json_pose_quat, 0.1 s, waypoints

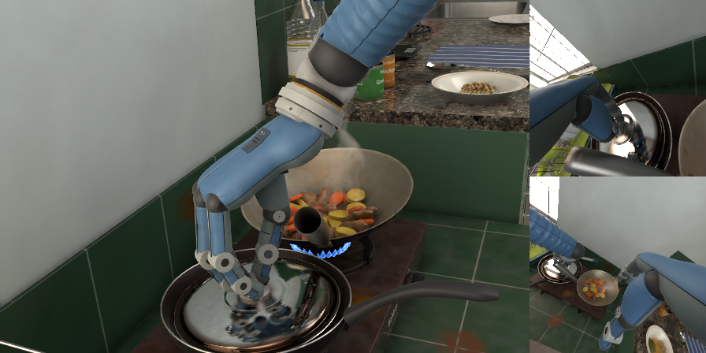R 589 -284 471, 0 0 -100, 100 0 0, 154, tips 26 -17 196, 37 167 199, 7 168 200, -22 168 194. L 838 41 116, -6 9 -99, -73 -68 -1, 0, tips 27 -61 197, 37 -86 200, 7 -87 200, -22 -83 194. Camera 492 677 551, 41 -83 -38, -91 -41 -7
{"right": {"position": [0.589, -0.284, 0.471], "rotation": [0.001, -0.707, -0.707, 0.000], "gripper": 0.154, "thumb": [0.026, -0.017, 0.196], "index": [0.037, 0.167, 0.199], "middle": [0.007, 0.168, 0.200], "ring": [-0.022, 0.168, 0.194]}, "left": {"position": [0.838, 0.041, 0.116], "rotation": [0.028, -0.916, 0.398, 0.046], "gripper": 0.000, "thumb": [0.027, -0.061, 0.197], "index": [0.037, -0.086, 0.200], "middle": [0.007, -0.087, 0.200], "ring": [-0.022, -0.083, 0.194]}}

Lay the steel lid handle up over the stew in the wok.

{"right": {"position": [0.589, -0.285, 0.471], "rotation": [0.000, -0.707, -0.707, 0.000]}, "left": {"position": [0.845, 0.039, 0.140], "rotation": [0.057, -0.899, 0.433, 0.030], "gripper": 0.001, "thumb": [0.030, -0.086, 0.188], "index": [0.036, -0.072, 0.194], "middle": [0.008, -0.079, 0.196]}}
